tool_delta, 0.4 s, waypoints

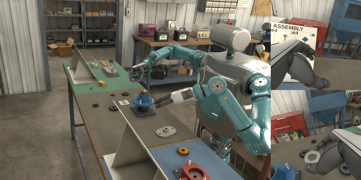R 29 506 1314, -7 63 -77, -100 0 9, 24, tips 16 19 124, 15 72 125, 6 45 63. L 152 423 856, -47 64 61, 79 0 61, 70, tips 15 -4 125, 21 -90 126, 4 -90 125. Base. Camera 657, 2 40 92, 100 -6 0

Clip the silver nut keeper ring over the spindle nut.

R568467548531500475485t501508499i501492499m500500500 L500500500500500500501t500500500i500500500m500500500 B500500500
